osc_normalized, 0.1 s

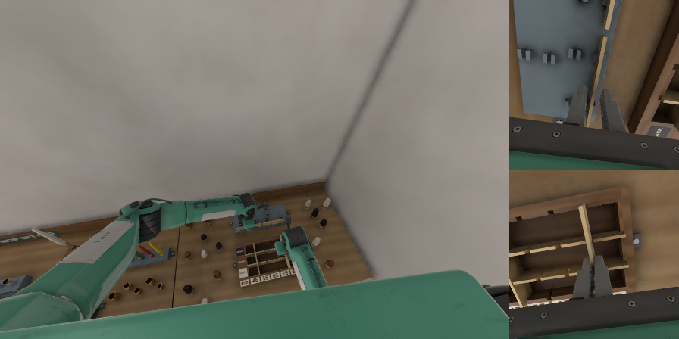R 371 -175 63, 9 1 -100, 9 -100 0, 3. L 521 -19 45, 0 1 -100, -100 -9 0, 19. Base. Head -6 47. Camera 134 -10 881, 68 -8 -73, -11 -99 0

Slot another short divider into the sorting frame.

[-0.001, 0.001, -0.020, 0.002, 0.015, -0.001, 1.00, 0.000, 0.001, -0.014, 0.000, 0.000, 0.000, 0.65, 0.000, 0.000, 0.000, 0.000, 0.000]
